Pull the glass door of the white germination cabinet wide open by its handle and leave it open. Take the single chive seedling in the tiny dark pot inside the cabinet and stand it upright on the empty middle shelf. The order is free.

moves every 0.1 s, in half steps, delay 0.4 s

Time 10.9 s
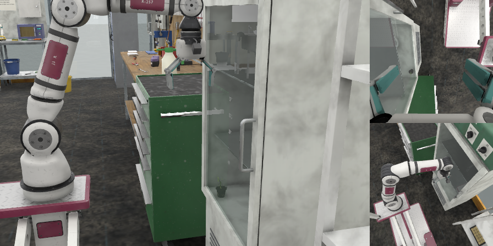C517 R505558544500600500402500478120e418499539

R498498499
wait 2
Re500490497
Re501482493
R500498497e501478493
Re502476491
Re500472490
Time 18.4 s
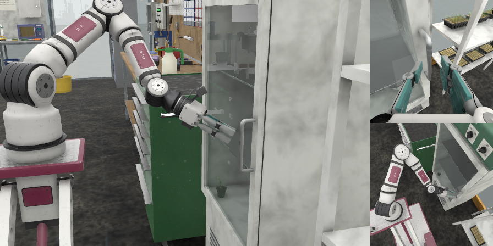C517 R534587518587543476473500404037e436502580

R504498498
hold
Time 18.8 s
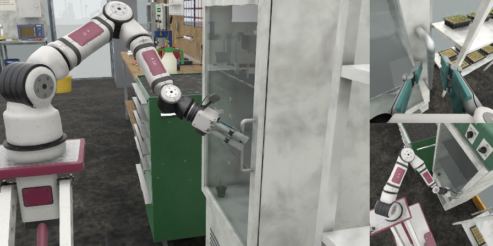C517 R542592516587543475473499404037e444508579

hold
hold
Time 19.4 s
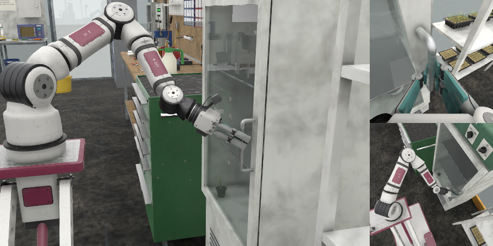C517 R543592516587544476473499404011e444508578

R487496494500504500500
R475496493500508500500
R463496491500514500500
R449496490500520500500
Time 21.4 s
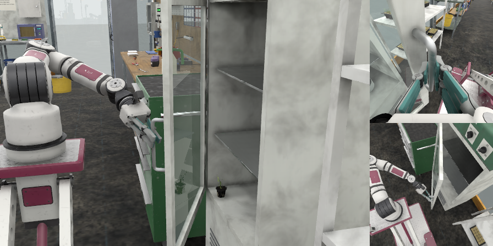C517 R474592521554543428420500440011e364541597

R409496555e408502423
R414496559500496500500e418496423
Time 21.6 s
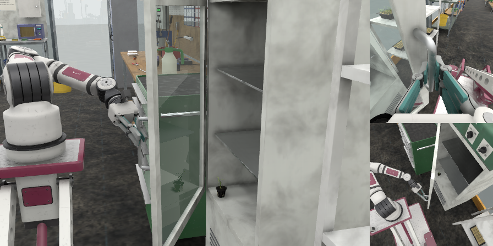C517 R463592524551543426418500443011e351544591

R414496565500494500500e426494423
R418496567500492500500e440492428
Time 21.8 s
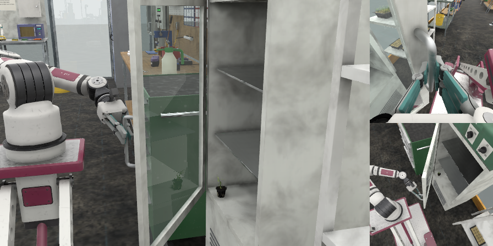C517 R452592529549543424416500445011e338546584

R422496571500490500500e449490436
R423496577500488500500e458490440
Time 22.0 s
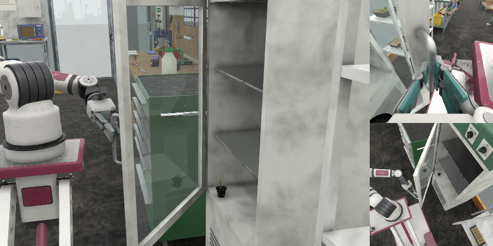C517 R442592535549543424416500446011e328547576

R426496579502486501500e467492448
R432496581502482501500e473494457
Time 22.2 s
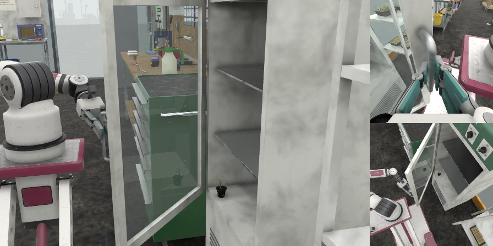C517 R432592542550543425417500445011e319546567

R434498585500480500500e479496465
R436498589500478500500e486496473
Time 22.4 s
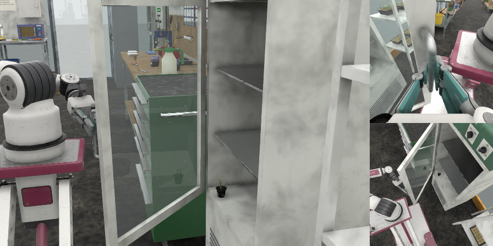C517 R423592549552543426418500443011e314545560

R440498593502476501500e491498482
R447498594500476503500e495500493
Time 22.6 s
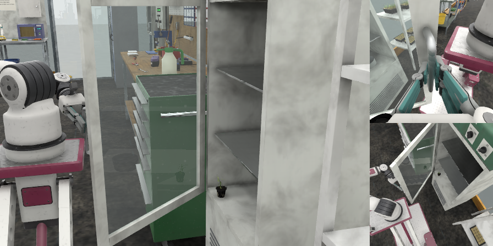C517 R414592557555543428420500439011e310545555

R454498589500476503500e498502499
R464498579500478503500e503502503
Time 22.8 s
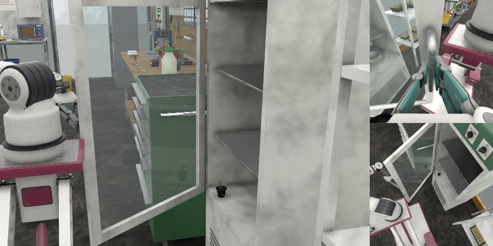C517 R406592565559543432424500435011e308545551

R477498564499480502500
R487498548499484502500
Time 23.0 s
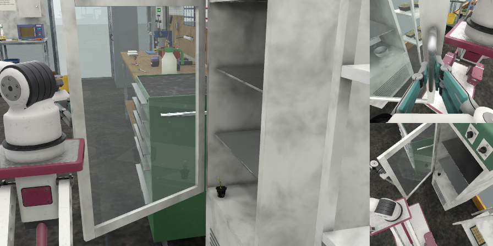C517 R398592575564543436429500429011e307544548

R499498527
hold
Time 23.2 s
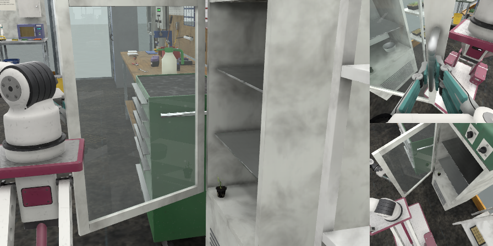C517 R392592584569543441435500424011e306545548

R511498506500496503500
hold
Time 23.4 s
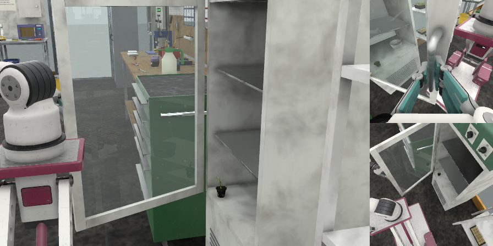C517 R388592591573543446440500420011e307546548

hold
R510498503
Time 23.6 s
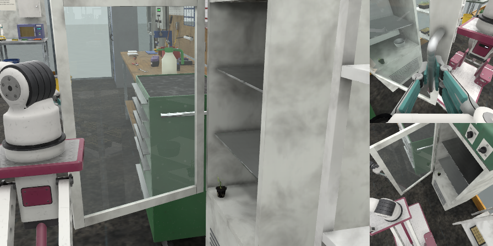C517 R386592594574543448442500418011e307545549

R512496502
Re495504503
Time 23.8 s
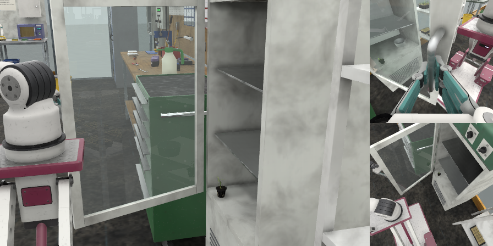C517 R386592594574543448443500418011e307545549

Re489508507
Re487506510
Re485506509
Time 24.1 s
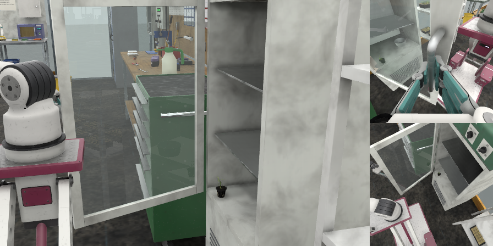C517 R386592594574543449443500418011e307545549

Re485510509
Re485512509
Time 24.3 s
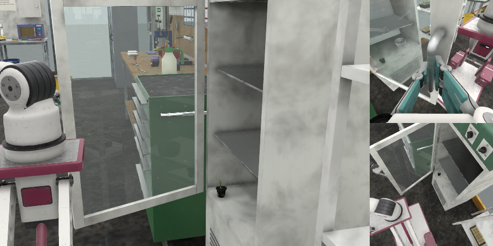C517 R387592594574543449443500418011e306546548

Re487512510
Re487512510
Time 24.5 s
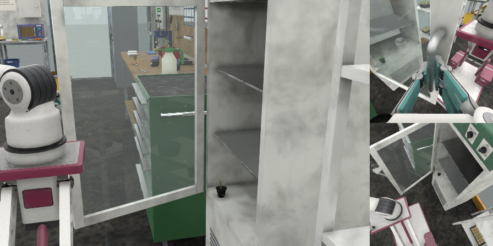C517 R387592594574544449443500418011e305547549

Re490514510
Re491514508
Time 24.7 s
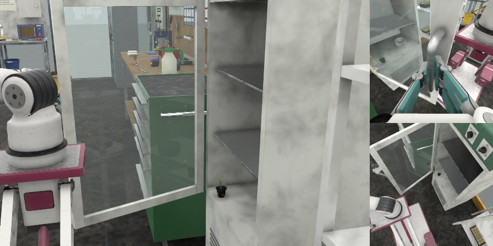C517 R387592594574544449443500418011e303548550

R510498503e492512509
Re495512509
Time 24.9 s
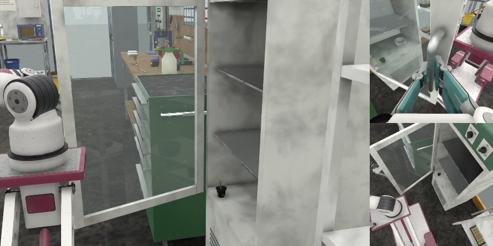C517 R387592594574544449443500418011e301549550

Re497510507
Re498508506
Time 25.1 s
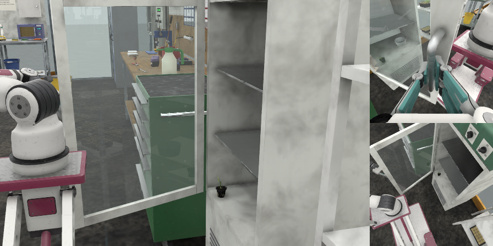C517 R387592594574544449443500418011e300551551

Re499506507
hold
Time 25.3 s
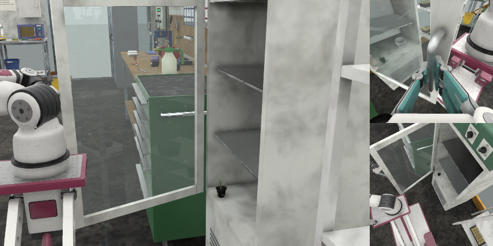C517 R387592594574544449443500418011e299552551

hold
hold
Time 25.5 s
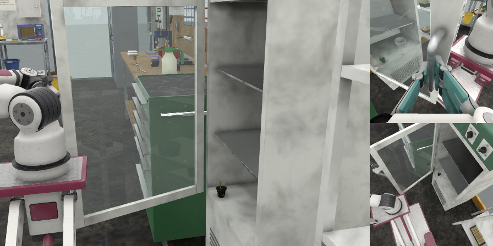C517 R387592594574544449443500418011e298553551

R501498521498494499500
R490498544497488497500
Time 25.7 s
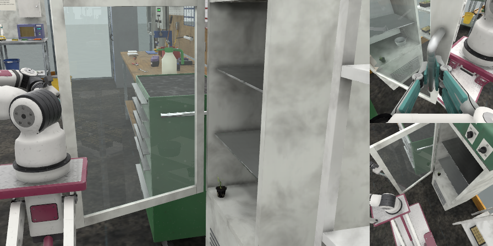C517 R387592594574544449443500418011e298553551

R481498565497482500500e503510515
R477498579499478502500
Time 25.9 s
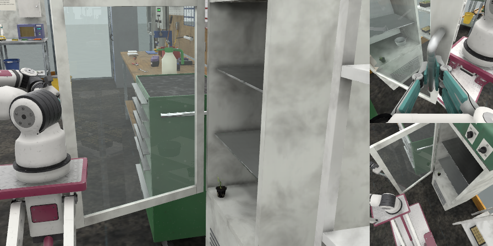C517 R387592594574544449443500418011e298553551

R474500592499476502500
R474500602499476502500e514504540
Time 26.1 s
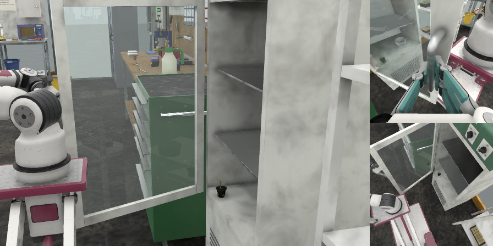C517 R386592595574544450444500417011e298554552

R477500608499476502500e516510544
R480500610497474503500e519510549
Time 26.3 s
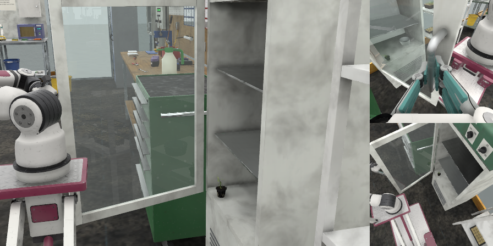C517 R383592602578543453448500414011e298555553

R485502608497474503500e522508549
R488502611497474503500e527506555
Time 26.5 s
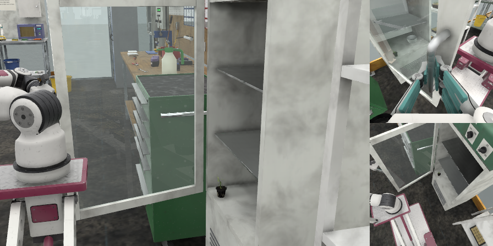C517 R379592611581542460455500411011e299555555

R490502611497474503500e530506558
R494502606497476503500e533506558
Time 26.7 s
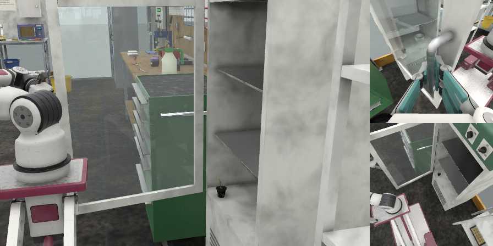C517 R376592623584542466462500407011e301557560

R498502598497478503500e534506553
R501502585496480502500e534506548
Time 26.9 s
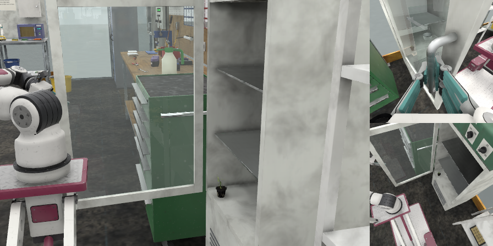C517 R373592634587542473470500404011e303558566

R501502565496484502500e528504538
R504502547497488503514e520502526
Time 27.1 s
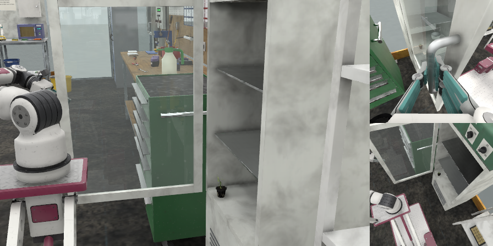C517 R371592646589542481479501402011e306559572

R503502525497492503500
R502500510
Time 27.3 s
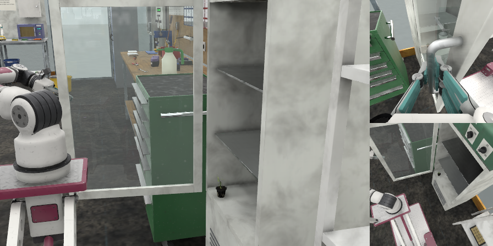C517 R371592657590542487486500401011e310560578

hold
hold
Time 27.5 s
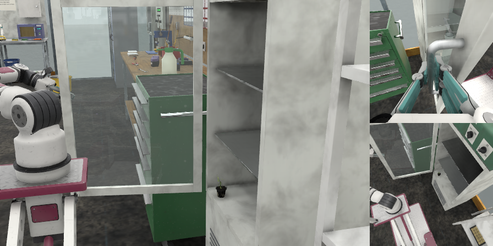C517 R370592664590542492491500400011e313561582

hold
hold
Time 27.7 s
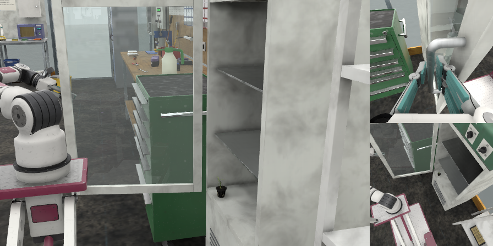C517 R370593667590543494493500400025e314561584

hold
R504496498
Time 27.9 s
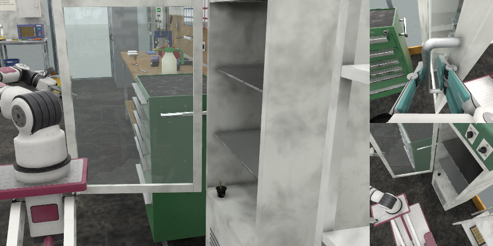C517 R370593667590543494494499400025e314561584

R504494498
hold
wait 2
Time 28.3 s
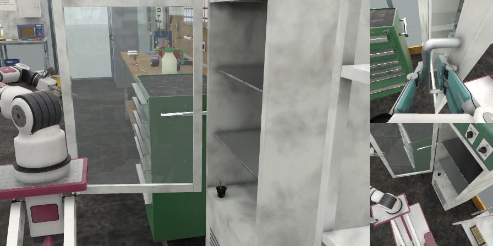C517 R370593667590543495494499400025e314561584

R476484501
R449474500
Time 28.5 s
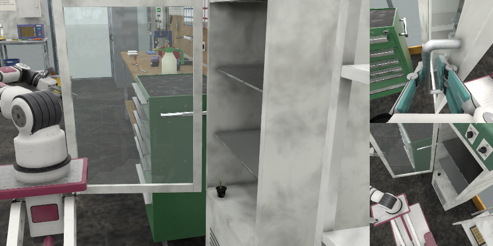C517 R371593667590543495494499400025e314561584

R431478483499498502500
R426492464497496503500e473496463
R442520438499494504500e452504433
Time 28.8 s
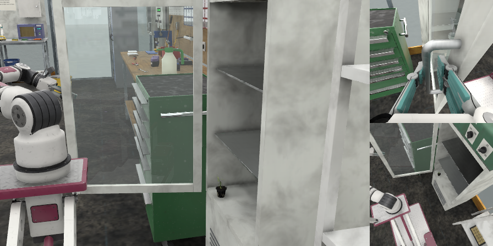C517 R371593667590543495494499400025e314561584

R473546419499494504500e442506412
R496562409498494506500e444508404
